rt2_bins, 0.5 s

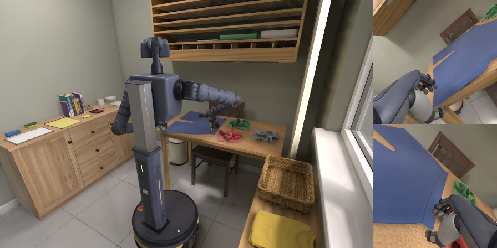R 561 -141 79, 5 0 -100, 99 12 5, 42, tips 15 18 124, 21 75 125, 4 75 125, -12 76 122, -27 78 109. L 387 273 70, 42 5 -91, -90 -11 -42, 44, tips 15 -17 124, 21 -76 125, 4 -77 125, -12 -77 122, -27 -79 109. Base. Camera -842 -794 788, 77 51 -39, 54 -84 -3

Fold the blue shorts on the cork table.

0 129 129 111 128 128 128 145 128 128 128 128 128 128 128 128 128 128 128 128 128 128 128 130 129 110 128 128 128 137 128 128 128 128 128 128 128 128 128 128 128 128 128 128 128 128 128 128
